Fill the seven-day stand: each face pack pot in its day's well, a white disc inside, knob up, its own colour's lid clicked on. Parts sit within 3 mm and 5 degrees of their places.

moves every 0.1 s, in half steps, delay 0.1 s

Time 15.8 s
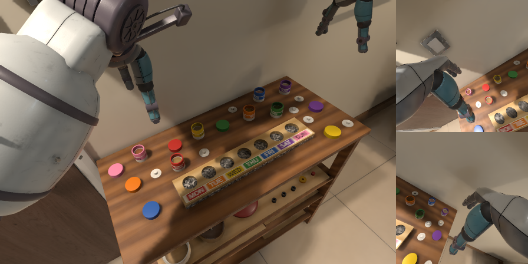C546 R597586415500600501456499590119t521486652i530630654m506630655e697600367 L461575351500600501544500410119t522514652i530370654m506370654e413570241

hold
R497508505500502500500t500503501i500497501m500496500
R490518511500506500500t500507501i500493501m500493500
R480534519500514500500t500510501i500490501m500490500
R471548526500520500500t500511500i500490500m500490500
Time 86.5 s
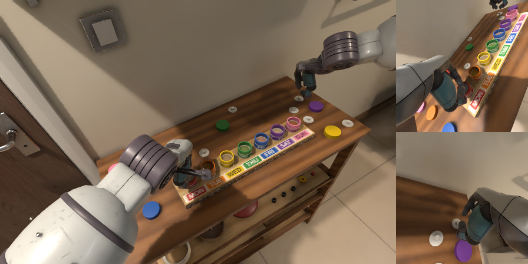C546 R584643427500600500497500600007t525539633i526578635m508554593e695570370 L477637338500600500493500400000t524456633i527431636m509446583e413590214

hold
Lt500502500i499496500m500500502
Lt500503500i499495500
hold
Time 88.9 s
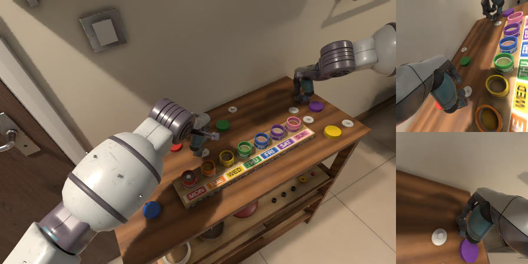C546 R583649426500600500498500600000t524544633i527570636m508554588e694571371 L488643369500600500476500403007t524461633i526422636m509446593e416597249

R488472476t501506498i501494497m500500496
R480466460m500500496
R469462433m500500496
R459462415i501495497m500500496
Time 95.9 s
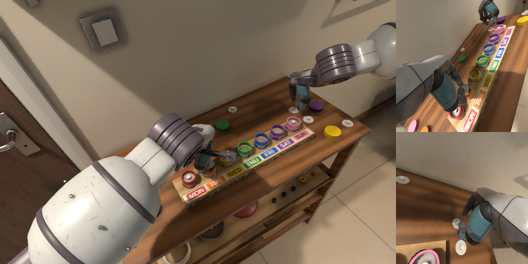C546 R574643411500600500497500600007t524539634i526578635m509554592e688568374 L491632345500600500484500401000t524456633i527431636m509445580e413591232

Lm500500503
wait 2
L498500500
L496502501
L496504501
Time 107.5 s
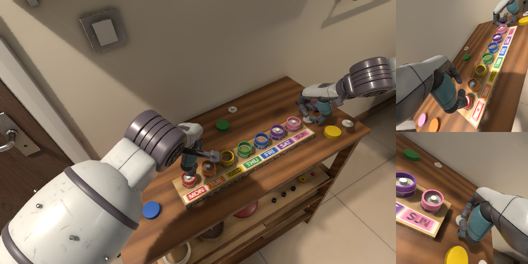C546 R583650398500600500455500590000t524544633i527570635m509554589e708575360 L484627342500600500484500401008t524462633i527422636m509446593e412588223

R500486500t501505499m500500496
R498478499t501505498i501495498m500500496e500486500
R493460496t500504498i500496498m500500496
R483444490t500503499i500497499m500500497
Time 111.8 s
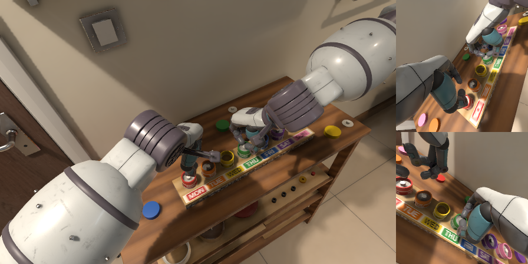C546 R521637361500600500447500585000t525544634i527570636m509555583e636559389 L484627342500600500484500401008t524462633i527422636m509446593e412588224

Rt499499500m500500507
R500498500t499499500i499503500m500500506 L504502507
R500494500t500497500i500504500 L509504520
R500486500t500497500m500500502 L517506537500502500500
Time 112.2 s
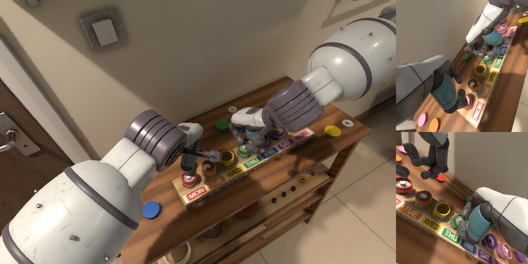C546 R521636361500600500447500585003t524542634i527575636m509555589e637559389 L484627343500600500484500401008t524462633i527422636m509446593e412589226

R500478502m500500502 L524510556502504501500e505508565
R509472504m500500503 L532512572502506501500e511510586
R529470509 L537514586502508501500e513514596
R556478517500496500500 L544516594502510501500e519518604
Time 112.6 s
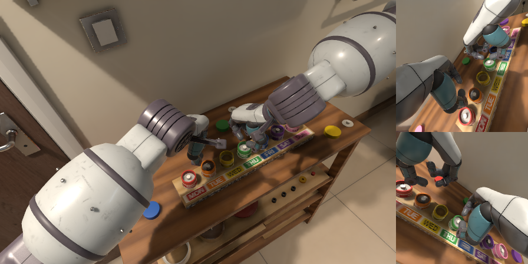C546 R523631362500600500447500585007t524539634i527577636m509555592e640555388 L489629355500600501481501402008t524462633i527422636m509446593e414591242

R580490526500494500500 L545516598505510503500
R594502533498492500500 L546516596505510503500
R596508538498490500500e635524463 L544516594505512503500
R592508548500488500500e639520454 L542516597505512503500
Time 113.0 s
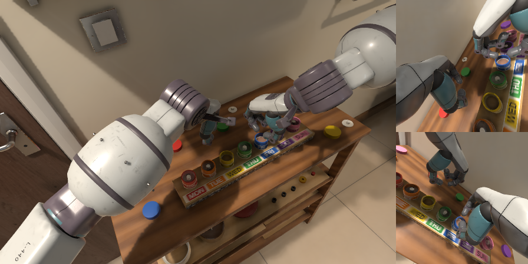C546 R539630367500600500444500583007t524539634i527577636m509555593e665558383 L498632375498600503474502403008t524462633i527422636m509446593e419595264

R589506552500488500500e631524445 L542516597505512503500e538510589
R591508552498488500500e627530438 L542516595505510503500e542508587
R594506547500488500500e623530431 L542514597505510503500e545508582
R598508540500488500500e617534424 L544516594504510501500e549512581
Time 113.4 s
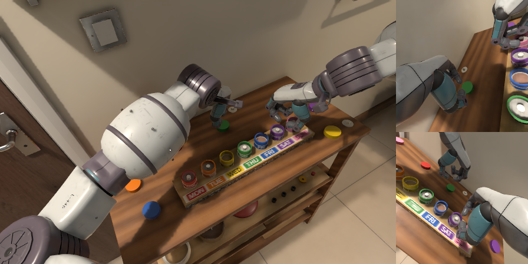C546 R557632378500600500436500577007t524539634i527577636m509555593e691564371 L506635395496600505466503406008t524461633i527422636m509446593e428597282

R599506534500488500500e612536417 L544516596504510501500e552510578
R601508527498488500500e606538412 L538518588504508501500e550510568
R602508520498488500500e599538406 L532518571e542510554
R604508512500488500500e593540401 L520520549504502501500e529510534
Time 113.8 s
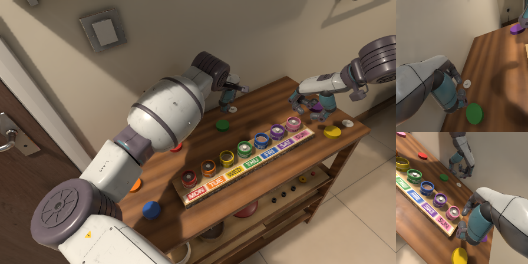C546 R578633385500600500430500571007t524539634i527577636m509555593e714571354 L514639414496600506460504409008t524461633i527422636m509446593e438598297

R604506505500490500500 L511520526
R602508506500490500500 L502516510
R599514511500490500500 L499512502
R588522516500492498500 L498506500
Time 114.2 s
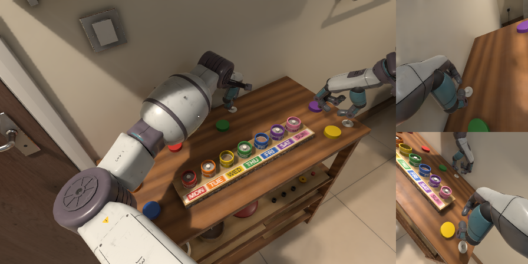C546 R599635387499600501424499565007t524539634i527577636m509555593e730580332 L517642419496600508459506409008t524461633i527422636m509446593e440600300

R570530516498494499500 L500504500
R544532512
R522528507
R507522502
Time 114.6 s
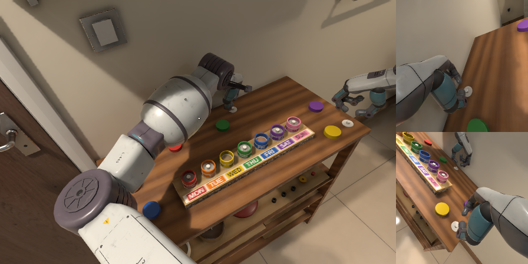C546 R612641389500600500422500563007t524539634i527577636m509555593e735584323 L517643420496600508459506409008t524461633i527422636m509446593e440600299

R500512502
R498506500
hold
R500502500
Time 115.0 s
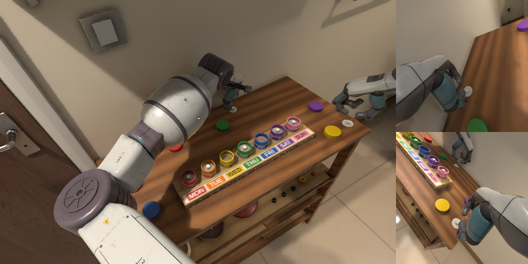C546 R612643390500600500422500563007t524539634i527577636m509555593e735584323 L517643420496600508459506409008t524461633i527422636m509446593e440600299

hold
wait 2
L500508500
L500516502
L500524502
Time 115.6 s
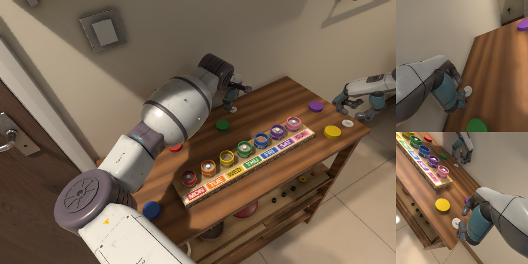C546 R612643390500600500422500563007t524539634i527577636m509555593e735584323 L517645420496600508459506409008t524461633i527422636m509446593e440601299

L500524500
L500522500
L500516500t500498500i500502500
L500510500t500495500i500506500
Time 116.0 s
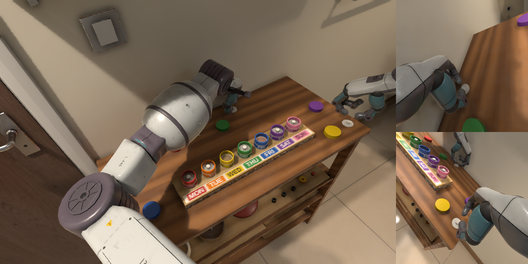C546 R612643390500600500422500563007t524539634i527577636m509555593e735584323 L517649420496600508459506409007t524461633i527422636m509446593e441604299

hold
L500502500t500496500i501506500
Lt500497500i501506500
Lt500497500i501506500
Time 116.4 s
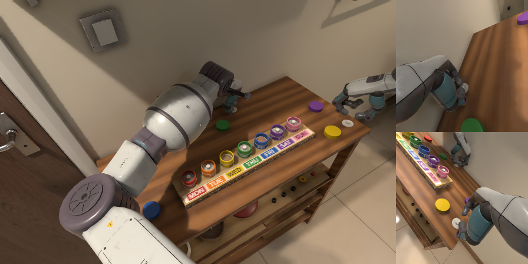C546 R612643390500600500422500563007t524539634i527577636m509555593e735584323 L517650420496600508459506409000t524456633i527429636m509446593e441604299

Lt500501500i500501499
Lt500499498i500502497m500500499
L500500500t501498498i501503497m500500496
L500498500t501496498
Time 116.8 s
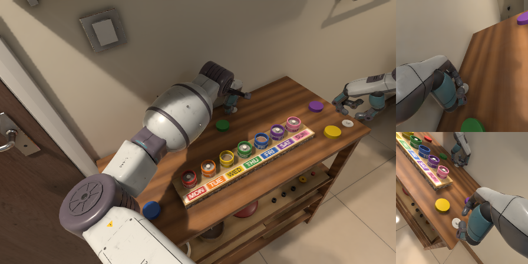C546 R612643390500600500422500563007t524539634i527577636m509555593e735584323 L517650420496600508459506409000t524457633i527431635m509446591e441604299

L500494500i501504499m500500496
L499488496m500500496
L497480488t500497499i500502499m500500496
L495474470500498500500i500502499m500500496
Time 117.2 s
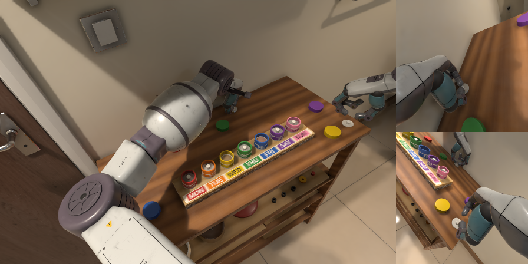C546 R612643390500600500422500563007t524539634i527577636m509555593e735584323 L516647419496600508459506409000t524456633i528431635m509446586e440603298

L490470451500494500500e470482468
L486470427500490500500e460482452
L482472410500486500500i500503499e454486439
L482474399498484500500t501496498m500499499e455488435
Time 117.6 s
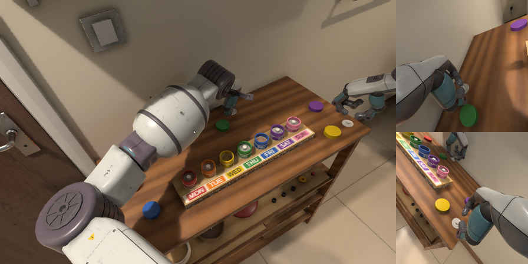C546 R612643390500600500422500563007t524539634i527577636m509555593e735584323 L514641405495599509466507406000t524456633i527431636m509446583e433600289

L481476398498484499500i501504498m500499498e457488432
L482476399498482499500t501495498m500499497e462486435
L482476399498482500500i501505498m500500497
L482474399498482500500i501505497m500500498
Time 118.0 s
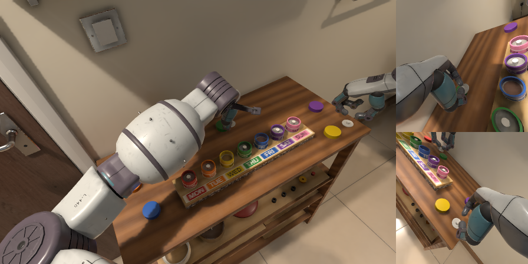C546 R612643390500600500422500563007t524539634i527577636m509555593e735584323 L510636384495600508478507403000t524456633i528431636m509444580e424598275

L482476399498482500500t501494497i501506497
L482476399496484501500e472480437
L482476401496486501500e474476436
L485482415498488500500e480482443
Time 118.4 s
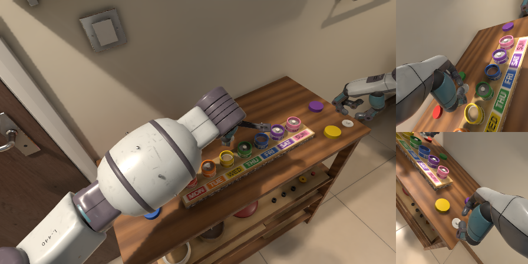C546 R612643390500600500422500563007t524539634i527577636m509555593e735584323 L507631363494600507489507401000t524456633i528431636m509444579e418595260

L488490433498492500500e484490452
L492502459e490496467
L495512479
L498514492498498499500t501495498i501504498m500500499
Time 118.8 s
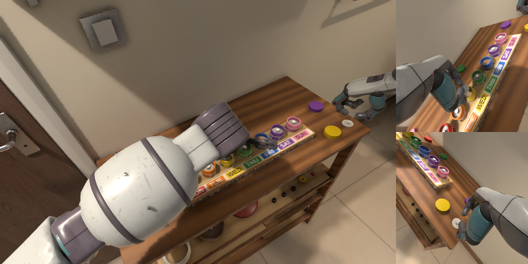C546 R612643390500600500422500563007t524539634i527577636m509555593e735583323 L505631353493600507492507401000t524456633i528431636m509444579e416594252

L500510498t500497499i500503499m500500501
L500504500498500500500m500500502
Lm500501503
Lt501497499m500501503
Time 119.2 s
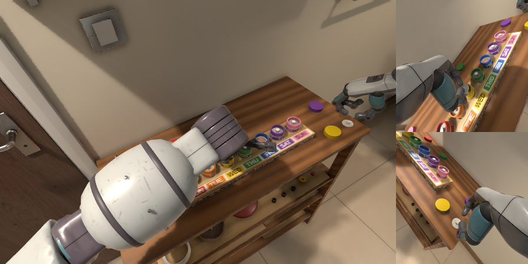C546 R612643390500600500422500563007t524539634i527577636m509555593e735583323 L505632353493600506493505400000t524456633i527431636m509445581e416594252

hold
hold
L500502502
L499504502
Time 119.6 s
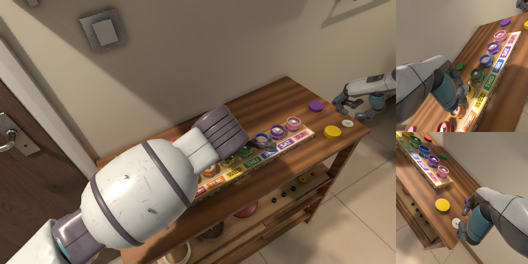C546 R612643390500600500422500563007t524539634i527577636m509555593e735583323 L505632353493600506493505400000t524456633i527431636m509446583e416594252

L499506502
L499508502
L500510500
L500510500
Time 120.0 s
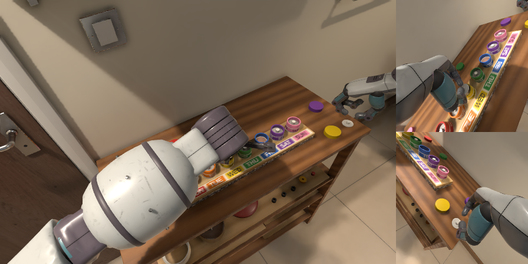C546 R612643390500600500422500563007t524539634i527577636m509555593e735583323 L505634353493600506493505400000t524456633i527431636m509446583e416595252

L500510500
L500510500
L500510500
L500510500
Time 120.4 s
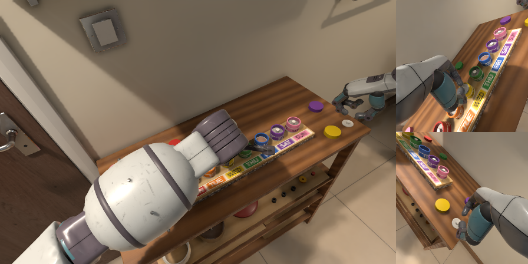C546 R612643390500600500422500563007t524539634i527577636m509555593e735583323 L505636353493600506493505400000t524456633i527431636m509446583e416596252

L500508500t500498499i500501499
L500502500t500501500i500501500
Li500499500
Lt500501500
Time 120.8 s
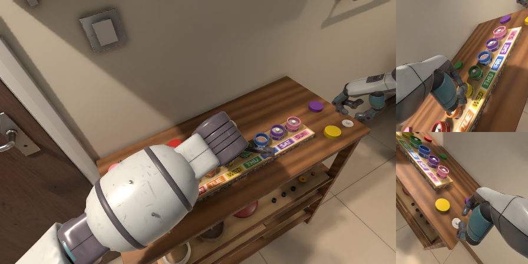C546 R612643390500600500422500563007t524539634i527577636m509555593e735583323 L505637353493600506493505400000t524457633i527431636m509446583e416597252

Lt500502500i499496500m500500502
Lt500503500i499495500m500500505
Lt500501500m500500507
Lt500499500i500499500m500500506
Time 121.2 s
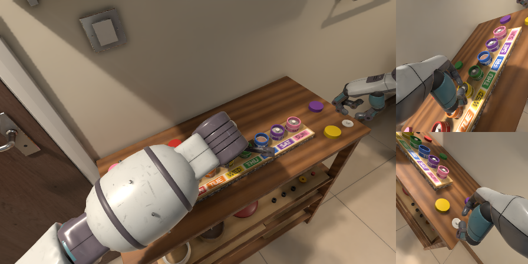C546 R612643390500600500422500563007t524539634i527577636m509555593e735583323 L505637353493600506493505400003t524459633i527426636m509446588e416597252

R500506500 L500496500t500501500i500497500m500500503
R500512498 L500492500t500503500i500496499m500500502
R500520498 L500484500m500500502
R500526500502498500500 L500476500
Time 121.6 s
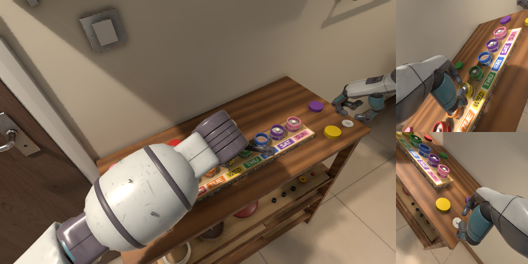C546 R612645390500600500422500563007t524539634i527577636m509555593e735583323 L505635353493600506493505400006t524461633i527423635m509446592e416596252

R500524500 L496468499500500498500
R500518500500500502500t500502500i500498500 L489464497497500495500e493474487
R500510500t500505500i500495500 L479470491494500493500
R500506500t500505500i500495500 L472480488491500490500
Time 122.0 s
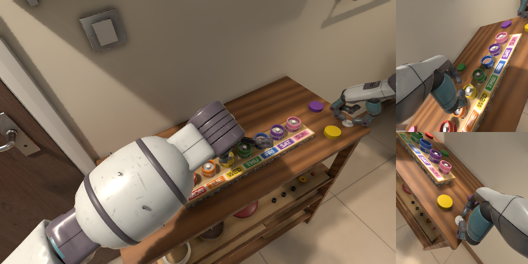C546 R612649390499600500422499562004t524541634i527575636m509555593e735584323 L503628352496600504493504400007t524461633i527422635m509446593e415592250

Rt500504500i501495500 L470488489492500492500
Rt500503500i501495500 L475492490
Rt500503500i501495500 L486496493
Rt500499499i500499499 L495498497
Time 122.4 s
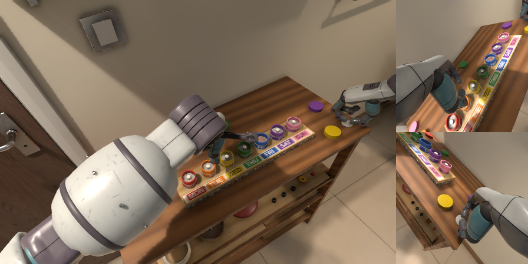C546 R612650390499600500422499562000t524544634i527570636m509555593e735584323 L498627350500600501493501400007t524461633i527422635m509446593e414591244

Rt500502498i500498498m500500498
Ri500498498m500499496
R500498500t500504499i500497499
R500496500t501504498i501496498m500500496
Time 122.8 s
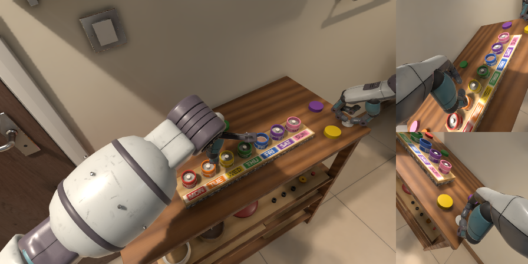C546 R612649390499600500422499562000t524544633i527569635m509554590e735584323 L498627350500600500493500400007t524461633i527422635m509446593e414591244

R498490499t501505498m500500496
R491482498t501503499i501497499m500500496
R476474494i500497499m500500496
R456470488
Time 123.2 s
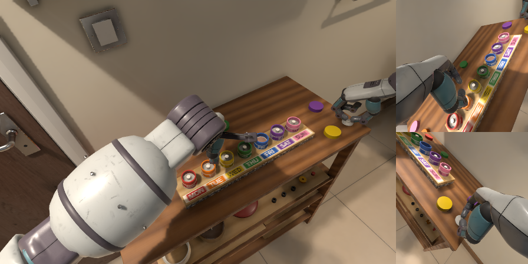C546 R610646389499600500422499562000t524544633i528569636m509554585e734583325 L498626350500600500493500400007t524461633i527422635m509446593e414591244

R430466482
R406466478
R394466479e436460602 Le500498500
R390468479t500504498
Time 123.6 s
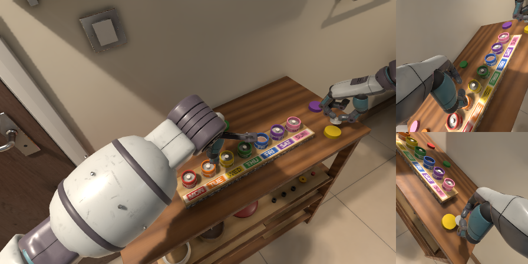C546 R593640385500600500422500562000t524544633i527569636m509554583e725578340 L498627350500600500493500400007t524461633i527422635m509446593e414590244

R389464482i501496498m500501499
R389466476t501505498m500501497
R394468472i501495497
R397468465t501506497m500500497e403452581
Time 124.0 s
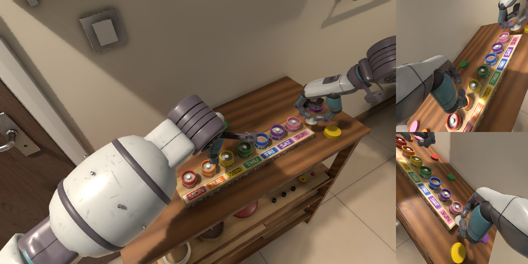C546 R571632380500600500422500562000t524544633i527569636m509555581e707569361 L498627350500600500493500400007t524461633i527422635m509446593e414590244

R397468465i501494497e393448576
R395468466
R393476468m500501499
R394486470e378464558
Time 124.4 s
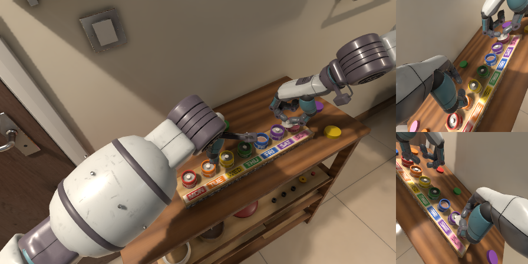C546 R549626373500600500422500562000t524544633i527569636m509555579e684559375 L498627350500600500493500400007t524461633i527422635m509446593e414590244

R412504476
R436520483t501504498i501496498
R467530490t501505498
R487526497t500504498
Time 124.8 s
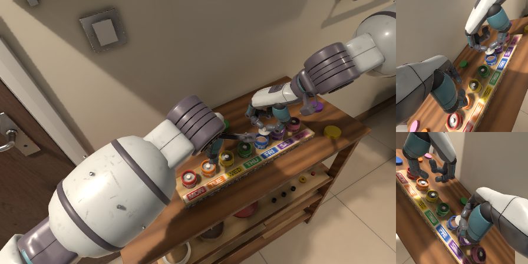C546 R535629368500600500422500562000t524544633i527569636m509556578e666557383 L498627350500600500493500400007t524461633i527422635m509446593e414590244

R498518500i500497498
R500512500t500503499i500497499m500499502
Rm500499503
Rm500499504
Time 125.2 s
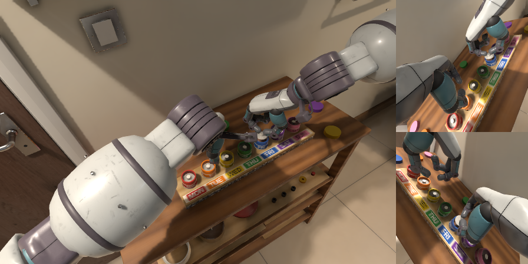C546 R535632369500600500422500562000t524544634i527569636m509555580e666559383 L498627350500600500493500400007t524461633i527422635m509446593e414590244

hold
hold
R500502500
R500504502
R503504503
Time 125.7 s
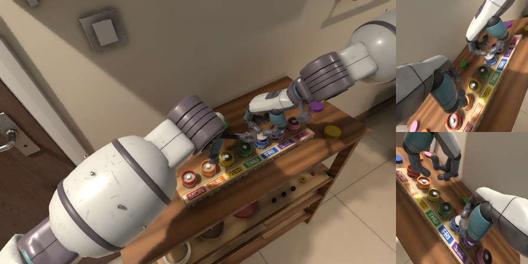C546 R535632369500600500422499562000t524544634i527569636m509555583e666559383 L498627350500600500493500400007t524461633i527422635m509446593e414590244

R503506503
R500510500
R500512500
R500510500
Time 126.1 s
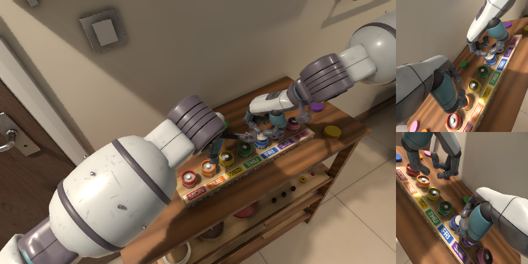C546 R535634369500600500422500562000t524544634i527569636m509555583e666560383 L498627350500600500493500400007t524461633i527422635m509446593e414590244

R500510500
R500510500
R500512500
R500508500t500502499i500498499m500500501
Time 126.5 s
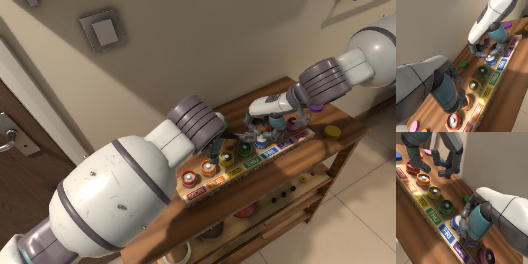C546 R535636369500600500422499562000t524544634i527569636m509555583e666562384 L498627350500600500493500400007t524461633i527422635m509446593e414590244

Rt500501500i500499500m500500501
Rt500499500i500501500m500500499
Rm500500499
Rt500498500i500502500
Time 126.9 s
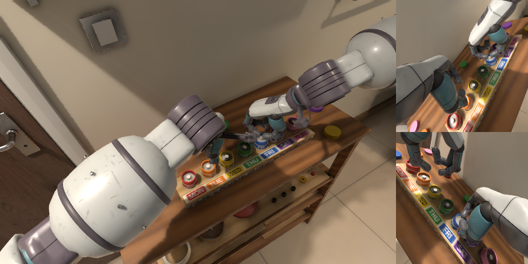C546 R535637369500600500422500562000t524544634i527569636m509555583e666562384 L498627350500600500493500400007t524461633i527422635m509446593e414590244

Rt500498500i500502500
Rt500497500i499504500
hold
hold
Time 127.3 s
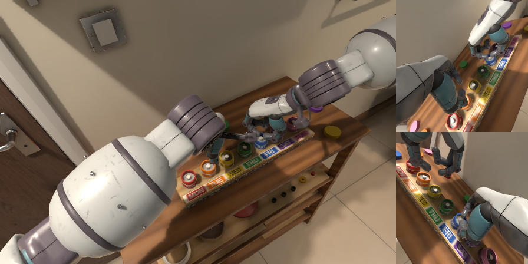C546 R535637369500600500422500562002t524542634i527572636m509555582e666562384 L498627350500600500493500400007t524461633i527422635m509446593e414590244

hold
Rt500501500i500501500
Lt500501502i499498504m500500502
Lt500511511i498486513m499498516
